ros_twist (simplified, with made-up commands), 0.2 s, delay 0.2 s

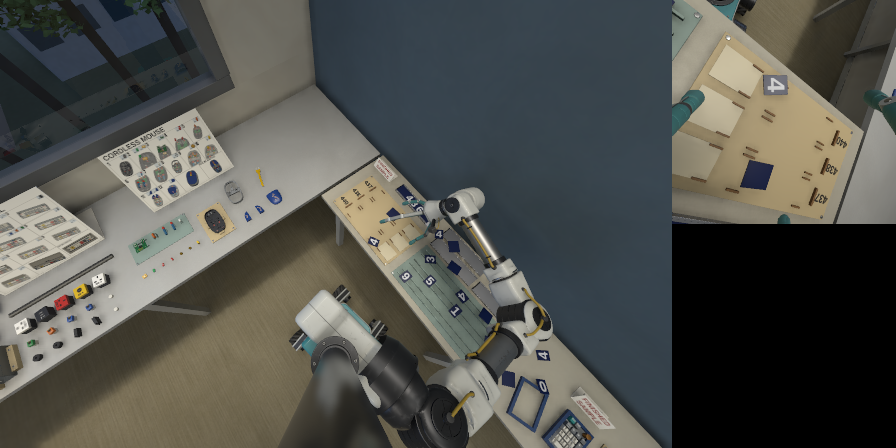R 484 125 134, -34 45 -82, 21 89 41, 175, tips 0 -96 200, 83 48 200, -83 48 200. Base. Camera 21 33 1144, 26 25 -93, 69 -72 0

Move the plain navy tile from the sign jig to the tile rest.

twist: {linear: {x: 0.081, y: 0.057, z: 0.032}, angular: {x: -0.52, y: -0.44, z: 0.08}}
gripper: {position: 0.175}
thumb: {thumb_x: 0.000, thumb_y: 0.000, thumb_z: 0.000}
index: {index_x: 0.000, index_y: 0.000, index_z: 0.000}
middle: {middle_x: 0.000, middle_y: 0.000, middle_z: 0.000}
cmd_vel: {linear: {x: 0.000, y: 0.000}, angular: {z: 0.00}}
